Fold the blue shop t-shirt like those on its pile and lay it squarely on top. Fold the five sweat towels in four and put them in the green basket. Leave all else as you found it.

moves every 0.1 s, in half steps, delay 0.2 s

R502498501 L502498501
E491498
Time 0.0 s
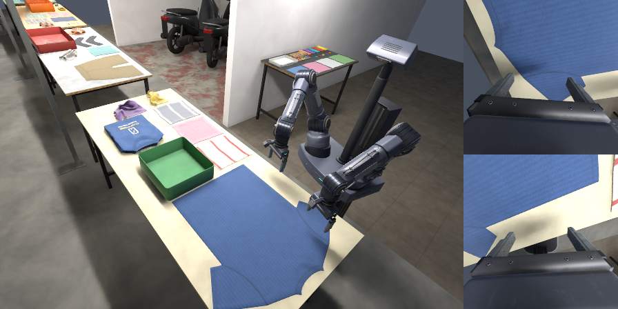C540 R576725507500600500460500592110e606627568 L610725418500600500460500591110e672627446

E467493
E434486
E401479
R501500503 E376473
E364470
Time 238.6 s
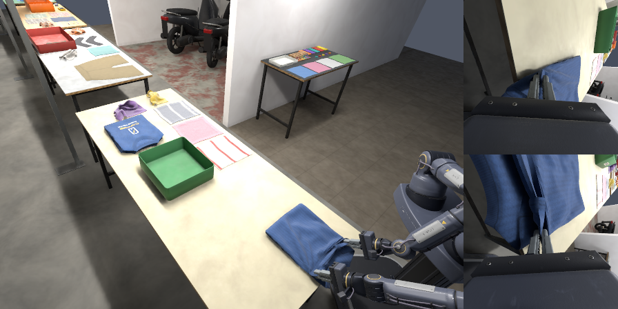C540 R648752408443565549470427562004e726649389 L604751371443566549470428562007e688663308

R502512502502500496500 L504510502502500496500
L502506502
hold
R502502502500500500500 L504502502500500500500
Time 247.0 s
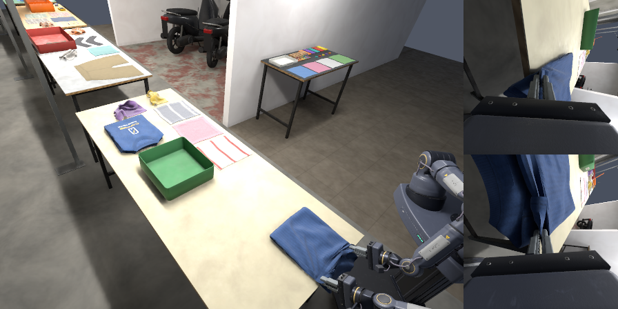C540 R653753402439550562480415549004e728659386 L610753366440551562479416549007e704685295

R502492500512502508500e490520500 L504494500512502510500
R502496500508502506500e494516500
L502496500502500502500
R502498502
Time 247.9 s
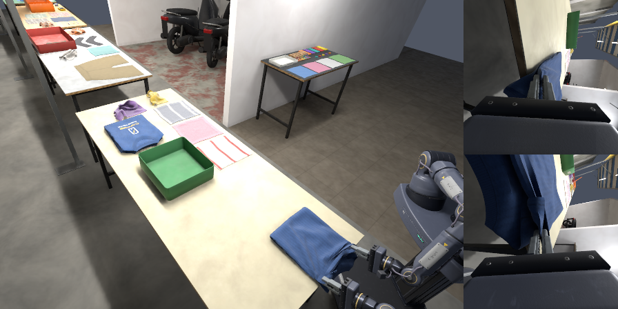C540 R653751402437537568489409539004e726664386 L610751365437538568489409540007e712699294

hold
hold
hold
hold
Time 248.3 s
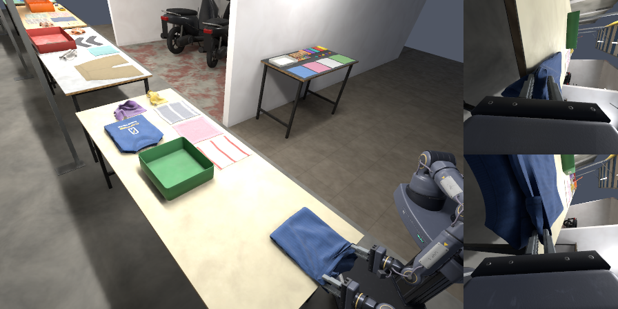C540 R653751402437537568489409540016e726664386 L610751365437538568488409540028e712699294

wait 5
Le496496500
Le492488500
R504498498 L504498500
R508498494 L508498494e502490496
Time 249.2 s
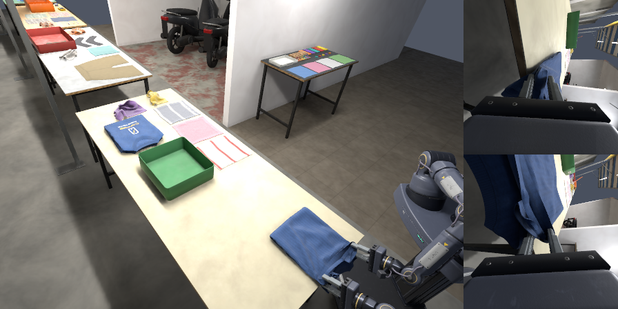C540 R653751402437537568489409540028e727664386 L610751365437538568489409540028e712699294

R512500488500500500503 L512498488500500500503e510492492
R514498486e498502500 L512496486e510494492
R512498490e494500502 L510498490e504494496
Le498486498
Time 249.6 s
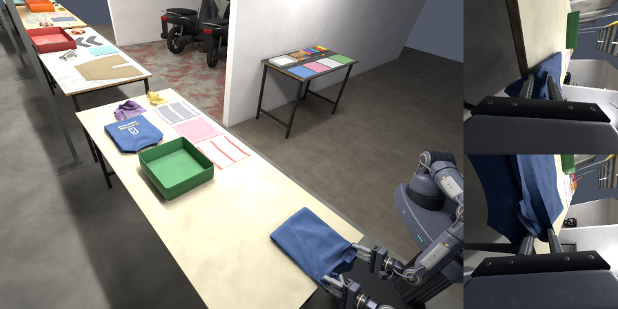C540 R654751400437537568489409540028e727664385 L611751363437538568489409540028e712696293

Le490482500
L502498502e488478500
R502498500 L504498500e490482500
R508496492 L508496494e502488496
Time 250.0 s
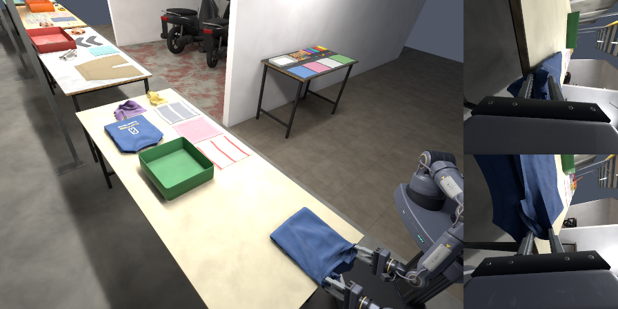C540 R656751399437537568489409540031e727664386 L612751362437538568488409540031e712693293

R514498486500500500504 L514496488500500500504e514494492
R518496482 L516496484e514494492
R516494484e496498500 L514494486e512492492
R510496490e492498502 L510496492e502490496
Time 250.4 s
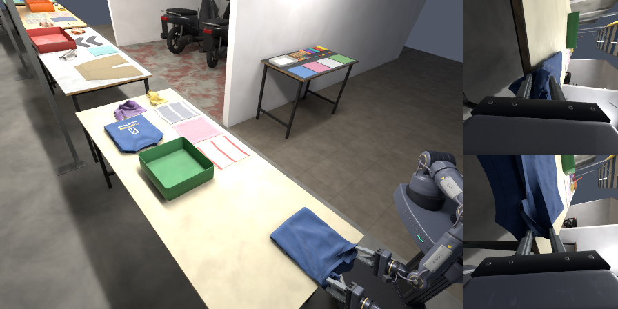C540 R657751397437537568489409539035e727664385 L614751361437538568488409540035e713691292

Le494488500
L502496502
R506494496500500500503 L506494496500500502503e500488498
R510490488 L512490490500500502504e508486494
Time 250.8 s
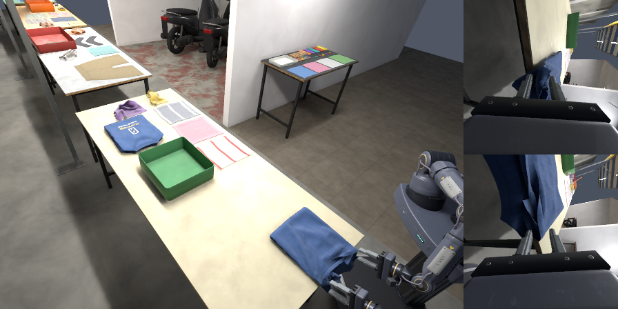C540 R659750394437537568489409539035e727663386 L615750358437538568488409540035e714688291

R514488484 L516490486e512486492
R514490486500500500505e498498502 L514490488500500500505e514490494
R512492488e496498502 L512492490e512492494
R508492490e498500500 L512490490e510492494
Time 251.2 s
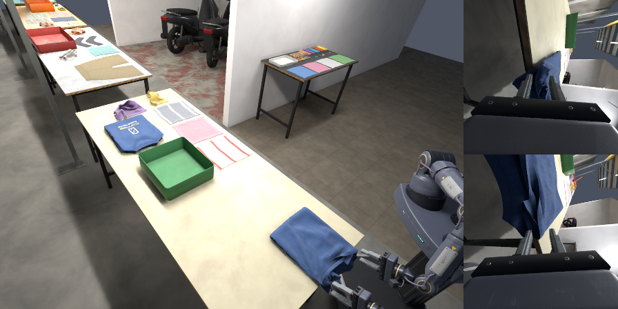C540 R660749393437537568489409539035e728663385 L617749357437537568489409539035e715685290

R508494494e502502500 Le506494498
Re500500500
hold
R500500502
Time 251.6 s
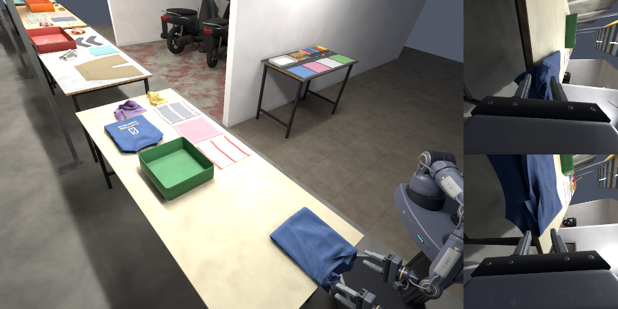C540 R662747390437537568489409539040e728662386 L619748354437537568489409539040e717684289

hold
hold
R500498506 L500498506 B500501501
R500498512 L498498514500502500500 B500502504
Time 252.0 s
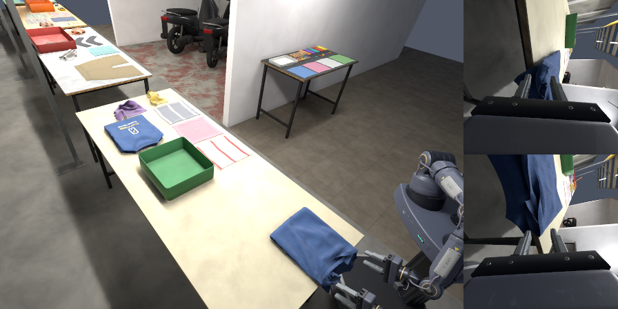C540 R662748390437537568489409539040e727662386 L619748354437537568489409539040e717684289

R498498516500502502500 L494498522500504500500 B499503507
R496498522500504502500 L492498528500504500500 B499503509
R496498530500506500500 L490498536500506500500 B498504512
R493498536500506500500 L487498544498506500500 B498506515
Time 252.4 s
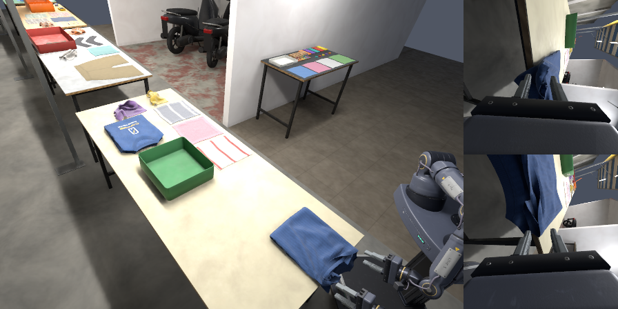C540 R662748389437537568489409539040e728662385 L619748354437537568489409539040e717684288

R493498538500508500500 L485498548498506500500 B498507517
R492498542500508500500 L482498555500506500500 B498507519
R491498548500508500500 L481498559500508500500 B498508520
R490498551500508500500 L482496563500510500500 B498508521
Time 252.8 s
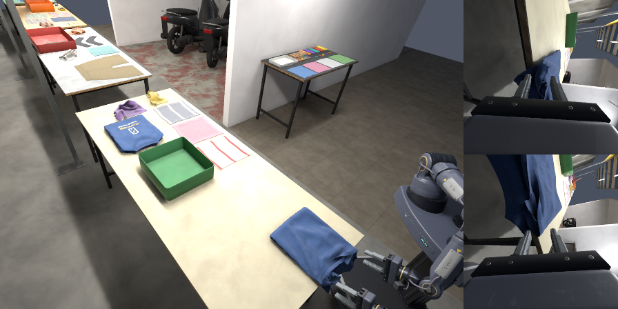C540 R662747390437537568489409539040e728660382 L619748354437538568489409540040e717684287

R490500551500510500500 L481498565500510500500 B498509523
R491500551498510500500 L479498566500508500500 B497509523
R490498553500510500500 L478498570500508500500 B497509523
R489498553500510500500 L479498568500510500500 B497509523
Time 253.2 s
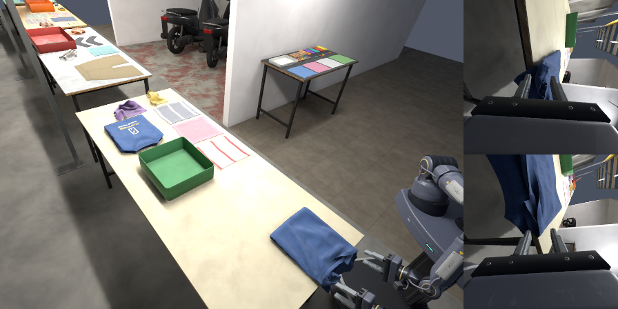C540 R662748390437537568489409539040e727658377 L619748354438537568489409540040e716685285

R490498551500508500500 L480498566500510500500 B498509523
R490498549500508500500 L479498561500508500500 B498509522
R491498547500508500500 L481498559500508500500 B498508521
R491498543500508500500 L483498554498508502500 B497507519
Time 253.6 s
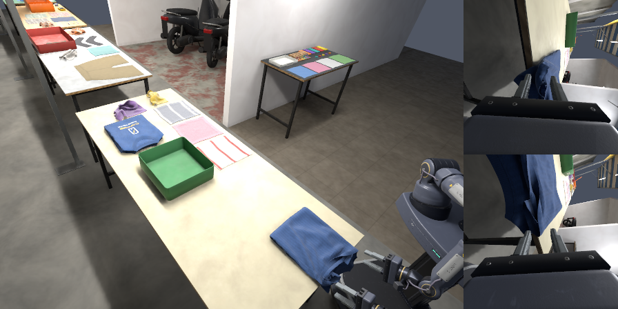C540 R662747390437537568489409539040e728656372 L619748355438537569489409539040e716686285

R493500539500508500500 L485498550498506502500 B498506517
R494498535500506502500 L488498542500504500500 B498506514
R495498530500504502500 L489498536500504500500 B499505513
R496498522500504500500 L492498529500504500500 B499504510
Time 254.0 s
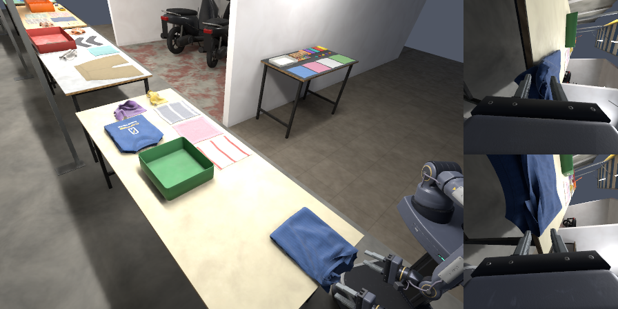C540 R662747390437537569489409539040e728655367 L619748354437538568489409540040e717687284

R497500518 L494498523500504500500 B499503508
R499500512 L496498515 B499502504
hold
R501498502
